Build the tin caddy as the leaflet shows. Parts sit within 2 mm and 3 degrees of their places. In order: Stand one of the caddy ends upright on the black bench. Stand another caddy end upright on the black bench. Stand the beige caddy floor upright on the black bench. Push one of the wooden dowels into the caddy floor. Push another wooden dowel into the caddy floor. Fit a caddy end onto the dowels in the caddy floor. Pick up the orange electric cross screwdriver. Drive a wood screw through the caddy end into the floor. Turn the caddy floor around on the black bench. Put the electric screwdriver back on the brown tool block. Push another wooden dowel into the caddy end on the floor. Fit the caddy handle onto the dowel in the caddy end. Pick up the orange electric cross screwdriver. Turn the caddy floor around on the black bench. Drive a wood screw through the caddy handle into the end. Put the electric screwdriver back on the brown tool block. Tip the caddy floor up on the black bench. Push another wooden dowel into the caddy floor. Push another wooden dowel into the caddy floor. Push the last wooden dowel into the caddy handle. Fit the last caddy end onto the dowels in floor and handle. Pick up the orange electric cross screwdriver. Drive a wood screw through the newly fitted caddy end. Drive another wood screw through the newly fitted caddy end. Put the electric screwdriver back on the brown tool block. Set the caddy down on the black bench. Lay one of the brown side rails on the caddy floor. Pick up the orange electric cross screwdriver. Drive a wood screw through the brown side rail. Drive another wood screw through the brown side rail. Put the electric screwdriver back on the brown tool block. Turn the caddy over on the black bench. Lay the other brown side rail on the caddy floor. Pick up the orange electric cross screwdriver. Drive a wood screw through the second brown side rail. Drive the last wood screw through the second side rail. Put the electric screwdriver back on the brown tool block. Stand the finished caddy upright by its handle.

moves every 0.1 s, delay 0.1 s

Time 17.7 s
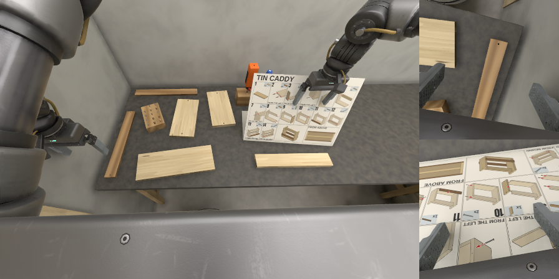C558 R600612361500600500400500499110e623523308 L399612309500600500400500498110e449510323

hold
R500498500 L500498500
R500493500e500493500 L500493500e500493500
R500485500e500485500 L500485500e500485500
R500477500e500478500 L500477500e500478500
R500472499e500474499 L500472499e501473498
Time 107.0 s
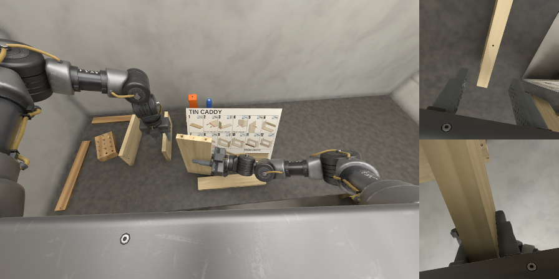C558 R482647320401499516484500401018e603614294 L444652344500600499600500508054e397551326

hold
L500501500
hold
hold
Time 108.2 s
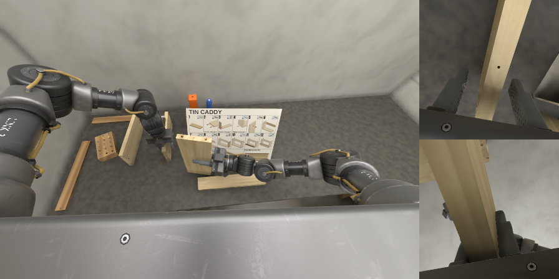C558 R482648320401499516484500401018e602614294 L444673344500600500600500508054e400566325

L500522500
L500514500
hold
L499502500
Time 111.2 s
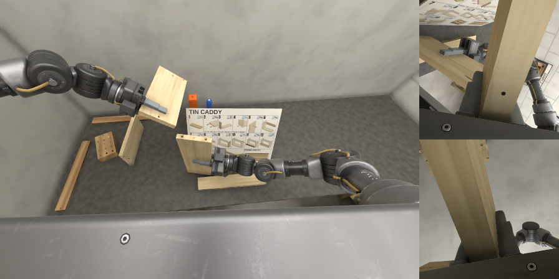C558 R482648320401499516484500401018e602614294 L465594337588546489546411500018e359550298

L551479479500503472500
L553500478499502473500
L550515480499502474500e523555512
L538526484500502480500
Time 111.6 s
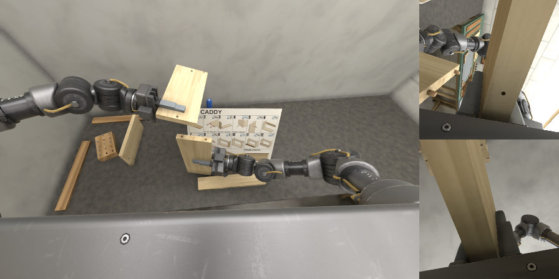C558 R482648320401499516484500401018e602614294 L485591329598511485511401500018e364568301

L523529490500501487500
L511526495
L504518498
L500510500501500500500
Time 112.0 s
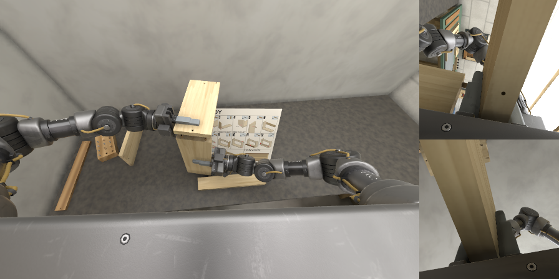C558 R482648320401499516484500401018e602614294 L491600326599500484500400501018e369579302

hold
hold
hold
L500501499502500499500
L500502499
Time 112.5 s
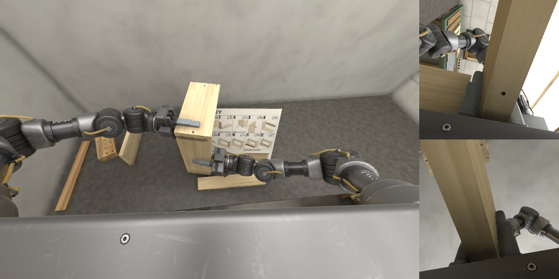C558 R482648320401499516484500401018e602614294 L491602326599500484500400501018e370580302

L500504499
L499505500
L499505500
L500504500
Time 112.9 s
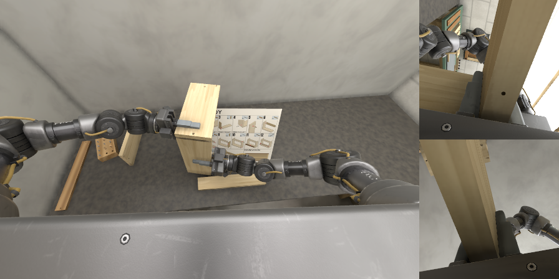C558 R482648320401499516484500401018e602614294 L491603326599499484499400500018e370581301

L500503500
hold
hold
L500505500
L500508500
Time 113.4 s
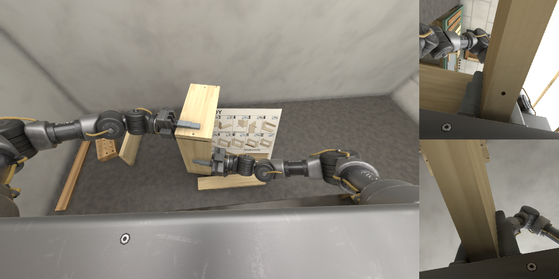C558 R482648320401499516484500401018e602614295 L491604326599499484499400500018e370581302

L500512500
L500515500
L500517500
L499518501
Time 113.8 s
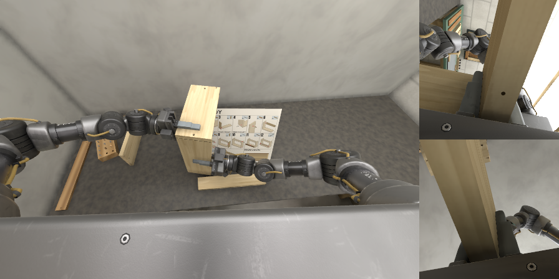C558 R482649321401499516484500401018e602615295 L491605326599499484499400500018e371582302

hold
hold
hold
L500516500e503497505
Le505489511
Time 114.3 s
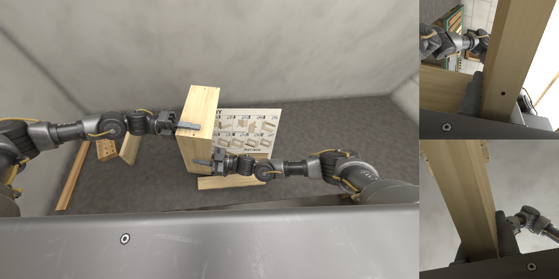C558 R482649321401499516484500401018e602615295 L491606326599500484499400500018e371581303

L500516500501500500500e507485514
Le509486514
Le511485515
Le514486516
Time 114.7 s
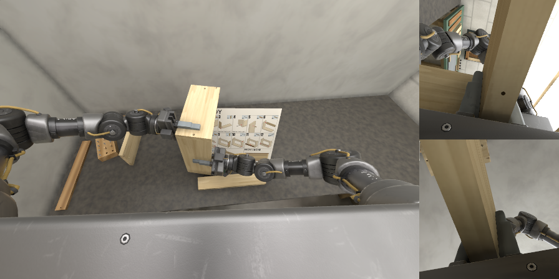C558 R482648321401499516484500401018e602614295 L491605326599500484499400500018e373571309

Le515487516
Le517489516
Le520489517
Le519492515
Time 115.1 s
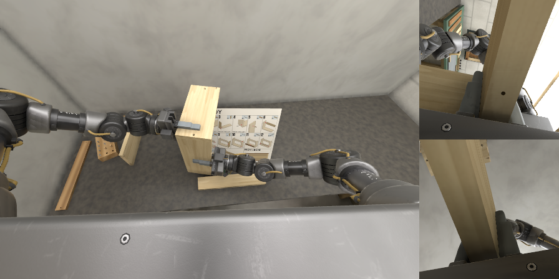C558 R482648321401499516484500401018e602614295 L491605326599500484499400500018e378563315

hold
hold
L499516500
hold
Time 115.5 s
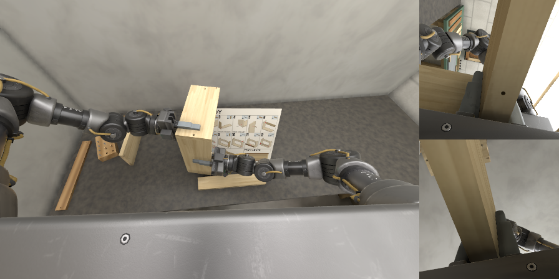C558 R482649321401499516484500401018e602614295 L491605326599500484500400500018e380560317

hold
L499508500
L499502500500500500524e494506495
L500501500
L500500500
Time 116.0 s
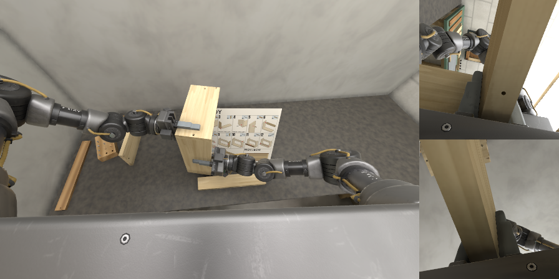C558 R482648320401499516484500401018e602614294 L491605325599500484500400500034e379561315

hold
L497500500
L487500502e488503490
L472501505e475506479
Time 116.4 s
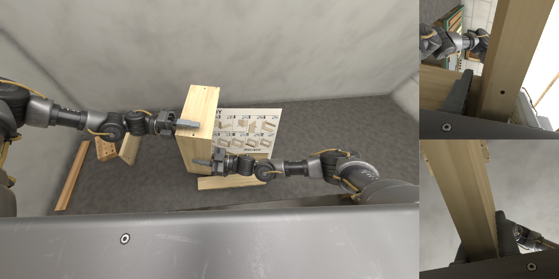C558 R481648320401499516484500401018e602614294 L489605326599500484500400500042e377561314

L454501507499500500500e463510466
L440502510497499501526e459504461
L436503518488494505500e464495463
L441505527478490509500
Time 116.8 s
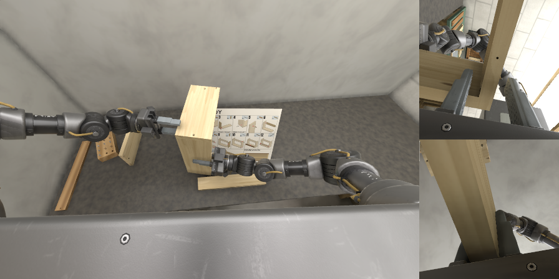C558 R482648320401499516484500401018e603614295 L469606331599502487502400506058e362563300

L454510542471486511500
L468515554468485512500
L483519563466484513500
L494520567466483514500
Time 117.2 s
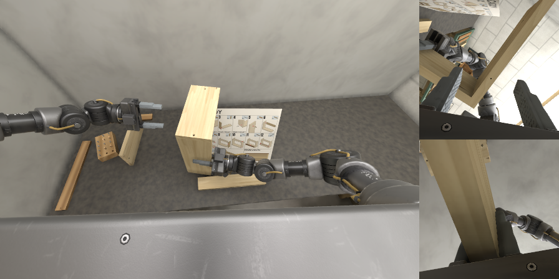C558 R482649320401499516484500401018e602614295 L454611351599517503513413548068e359561297

L502521569466483514500e530493535
L505522569466483514500
L509524567466483514500
L513527564466483515500
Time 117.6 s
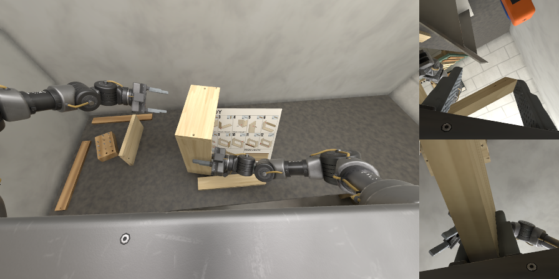C558 R482648320401499516484500401018e602614294 L455619377591539512511448585068e373559311

L521532554467483515500
L529536544468484514500
L531534528473486512500
L527527515480490509500
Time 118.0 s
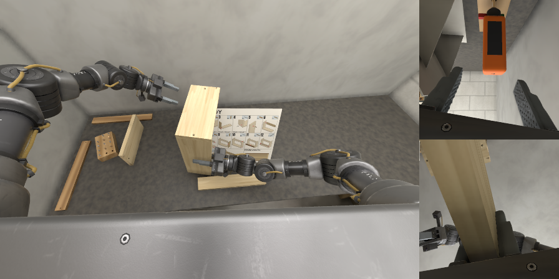C558 R481648320401499516484500401018e602614294 L465632395580560508497490599068e400562326

L516516505489494505500
hold
hold
hold
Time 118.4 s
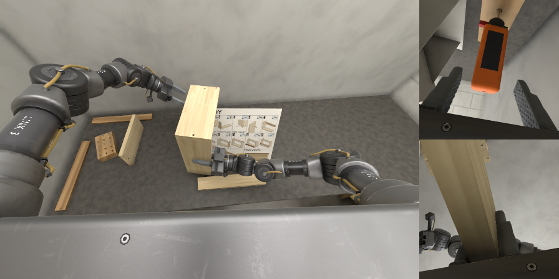C558 R482648320401499516484500401018e602614295 L469636396577564506492500600068e408564328

hold
hold
hold
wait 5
L508507501500502500500
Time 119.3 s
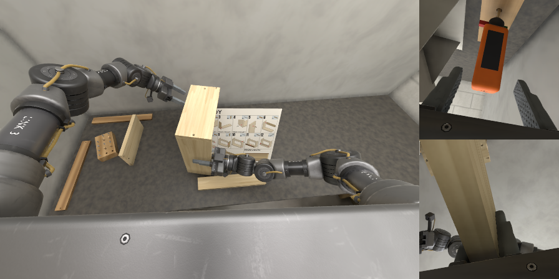C558 R482648320401499516484500401018e602614294 L469636396576564506492499600068e408564328

L517514501500503501500
L525521501500504501500
L526522502
L524520501
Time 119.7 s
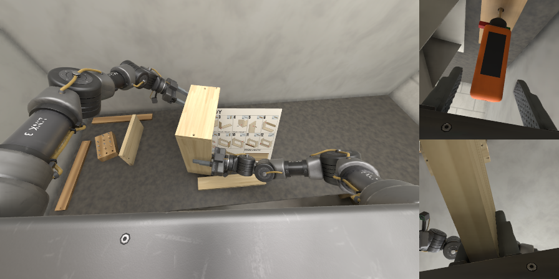C558 R482648320401499516484500401018e602614294 L476642397576565503497499600068e420571329

L520517501500501500500
L515513501
L511509501
L505505501
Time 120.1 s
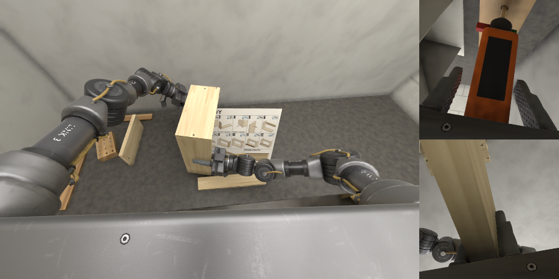C558 R482648320401499516484500401018e602614294 L484648397576565502498499600068e431577328

hold
L499501500
L499500500500499500460
L500500500500500500460
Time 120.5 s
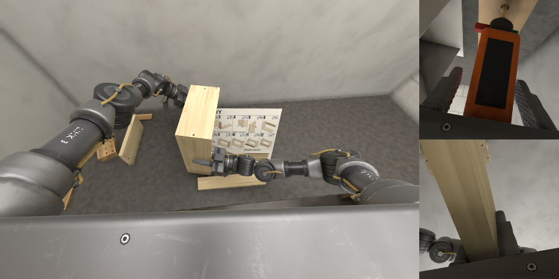C558 R482648320401499516484500401018e602614294 L485649397576565502498499600068e432578328

L499500500500500500460
L500501500500500500460
L499500500500500500460
L499500500500500500490
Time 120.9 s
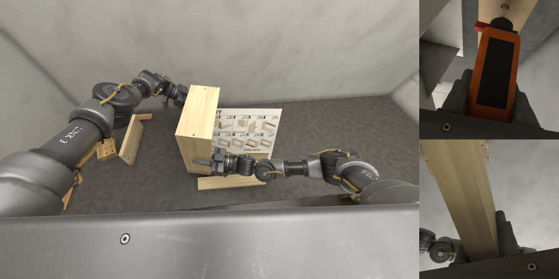C558 R482648320401499516484500401018e602614294 L485649397576565502498499600042e432578328

L499500500500500500490
L500500500500500500490
hold
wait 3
L499492500
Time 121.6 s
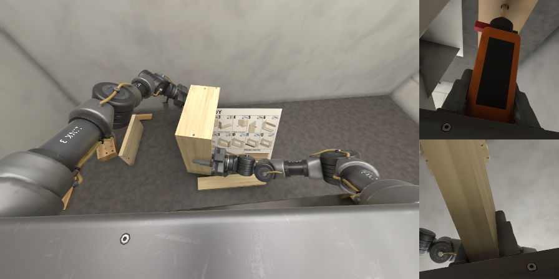C558 R482648320401499516484500401018e602614294 L485649397576565503498499600042e432578328

L499482500
L499467500
L499458499
L497453499501499500500
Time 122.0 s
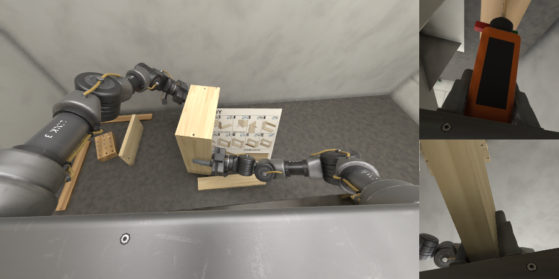C558 R482648320401499516484500401018e602614294 L485638397576565503497499600042e423568330

L491456498500496500500
L474466494500488500500e441469491
L455476490500480500500e423478479
L441482486500474499500e415486467
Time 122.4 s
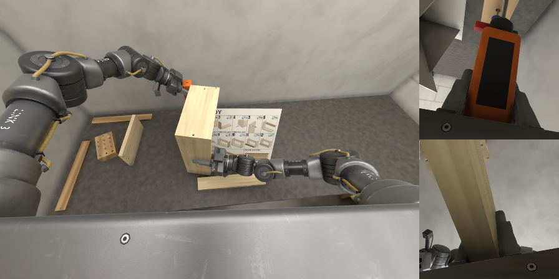C558 R481649320401499516484499401018e602614294 L476625395574565515482498598042e400556326

L435484484500472499500e421492460
L434486483500470499500e429495456
L434486484500470499500e439495455
L433488483500470499500e447495454
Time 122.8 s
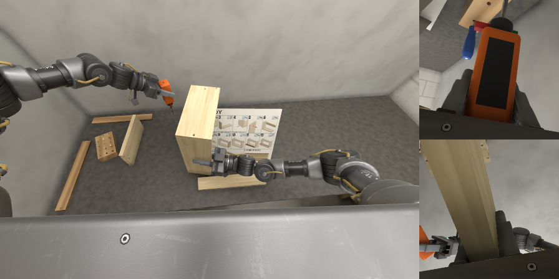C558 R482648320401499516484500401018e602614294 L450619389563565543444498583042e372553310

L433488483500470500500e456493456
L432490483499470500500e462495456
L432491482499470500500e466494457
L432492482500470500500e471495459
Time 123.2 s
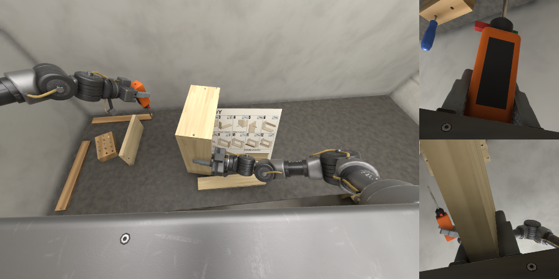C558 R482649320401499516484500401018e602615294 L422615383540565565415499553042e355551293

L431493482500470500500e477497461
L431497482500470499500e480498464
L432505482500471499500e484499469
L434517481500471500500
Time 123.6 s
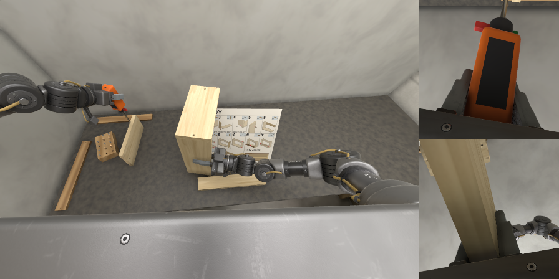C558 R482648320401499516484500401018e602614294 L395613376511564576401500514042e346549278

L436526482499472500500
L439532482499473500500
L442534482500475500500
L454534485500480501500
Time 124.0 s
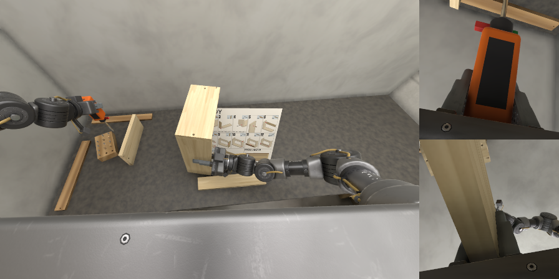C558 R482648320401499516484500401018e603614294 L370625369483564574403500477042e343553271

L469531489500486501500
L485526495499493500500e503506506
L495518498
L500509500500500500500
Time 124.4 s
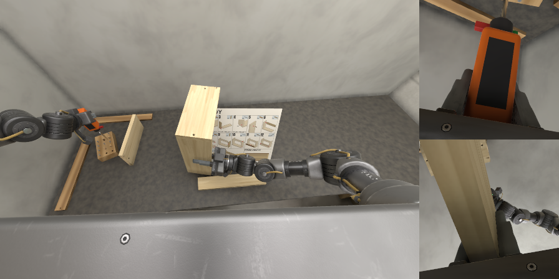C558 R482649320401499516484500401018e602614294 L361636366473565571406500465042e344557272

hold
hold
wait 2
L501501500
L501503500
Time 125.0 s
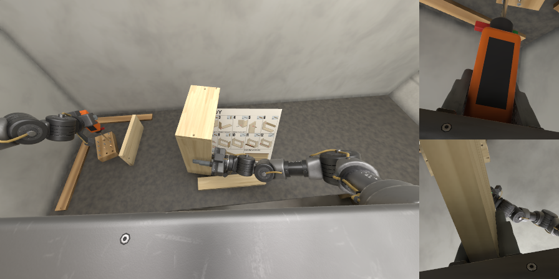C558 R482649320401499516484500401018e602614294 L362637366473565571406500465042e344558272

L501505500
L500505500
L500505500
L500504499
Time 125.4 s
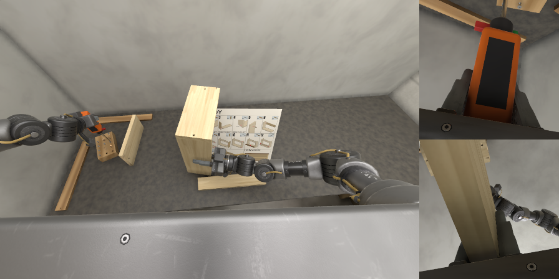C558 R482649320401499516484500401018e602614294 L362639366473565571406500465042e345559273

L500504500
hold
hold
hold
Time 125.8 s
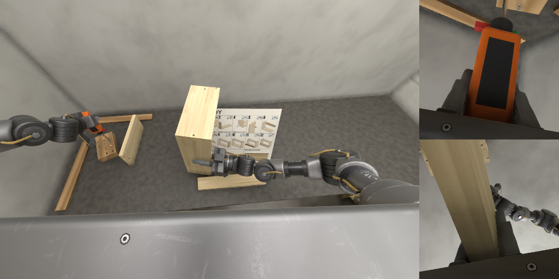C558 R482649320401499516484500401018e602615295 L362639366473565571406500465042e345559273

hold
hold
hold
hold
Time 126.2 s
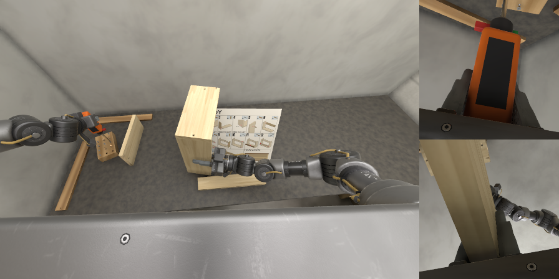C558 R481649320401499516484500401018e602615295 L362639366473564571406499465042e345559273

hold
hold
hold
hold
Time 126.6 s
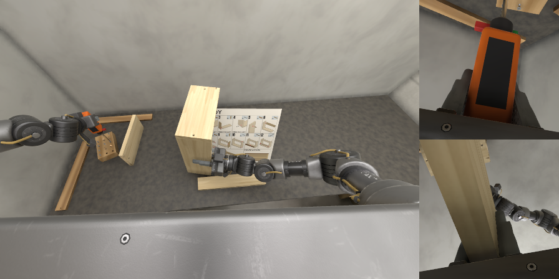C558 R482649320401499516484500401018e602614295 L362639366473564571406499465042e345559273

hold
hold
hold
hold
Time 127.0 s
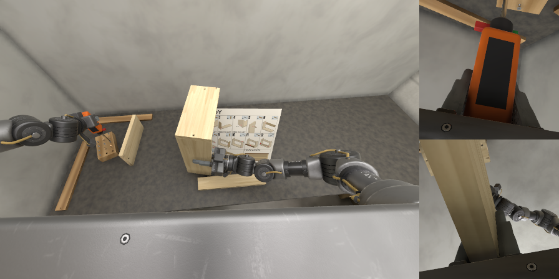C558 R481649320401499516484500401018e602614294 L362639366473564571406500465042e345559273

hold
hold
hold
hold
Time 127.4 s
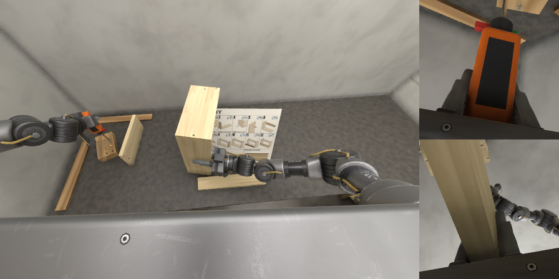C558 R482649320401499516484500401018e602614294 L362639366473564571406500465042e345559273

hold
hold
hold
hold
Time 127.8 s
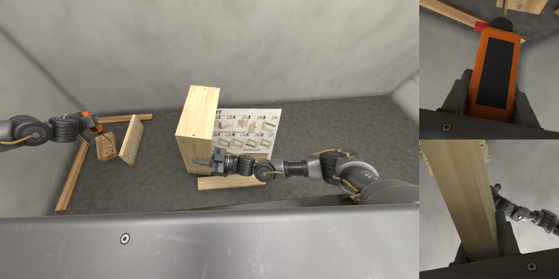C558 R482649320401499516484500401018e602614295 L362639366473564571406500465042e345559273

hold
hold
hold
hold
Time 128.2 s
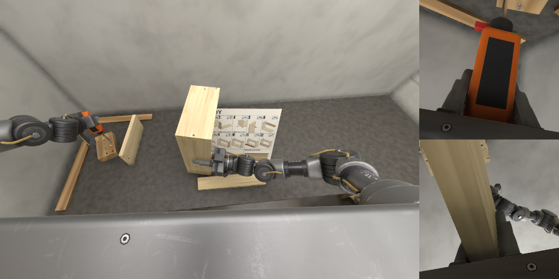C558 R482649320401499516484500401018e602614295 L362639366473564571406500465042e345559273

hold
hold
hold
hold
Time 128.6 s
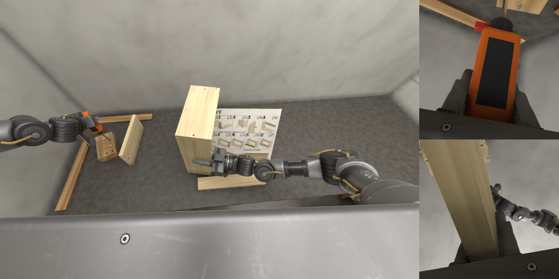C558 R482649320401499516484500401018e602614294 L362639366473564571406500465042e345559273

hold
hold
hold
hold
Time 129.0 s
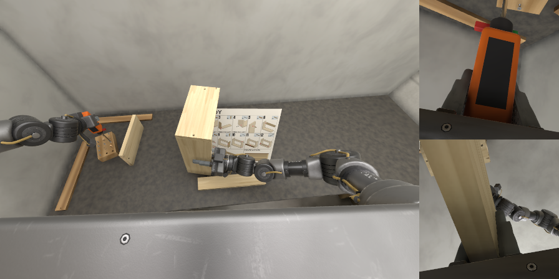C558 R482649320401499516484500401018e602614294 L362639366473564571406500465042e345559273

hold
hold
hold
hold
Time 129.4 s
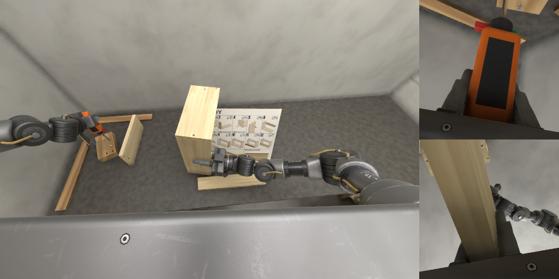C558 R482649320401499516484500401018e602614294 L362639366473564571406500465042e345559273

hold
hold
hold
hold
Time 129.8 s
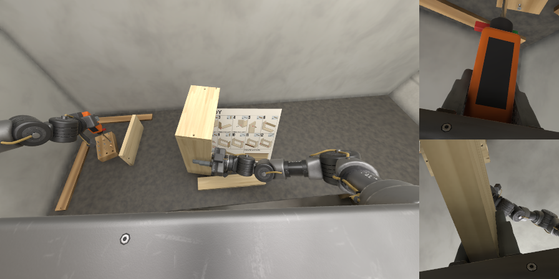C558 R482649320401499516484500401018e602614295 L362639366473564571406500465042e345559273

hold
hold
hold
hold
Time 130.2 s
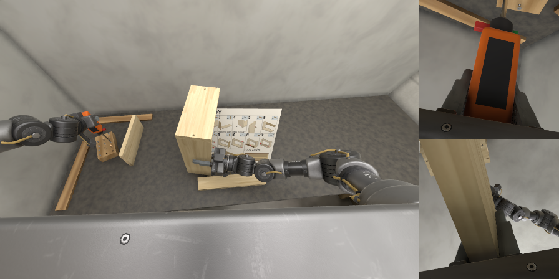C558 R482649320401499516484500401018e602614294 L362639366473564571406500465042e345559273

hold
L499500500
L499496500
L499489500
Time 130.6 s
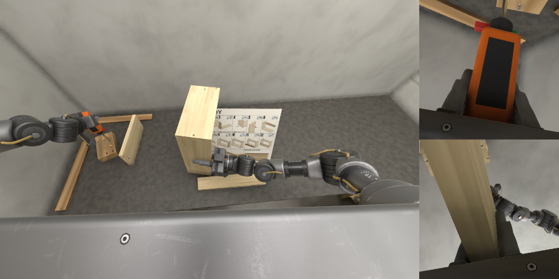C558 R482649320401499516484500401018e602614294 L362639366473565571406499465042e344559273

L500480501
L501471500
L504465499
L516461495
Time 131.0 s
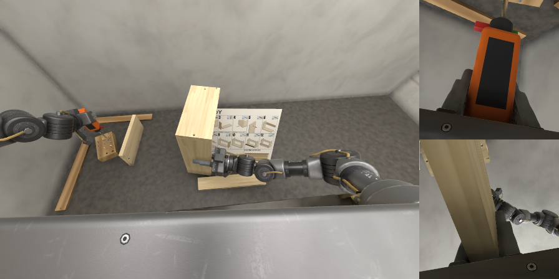C558 R482649320401499516484499401018e602614294 L362631366473565571406500465042e343555270

L530460490500501500500e501483505
L544458487500505500500
L551457486500509500500
L556457485500517500500
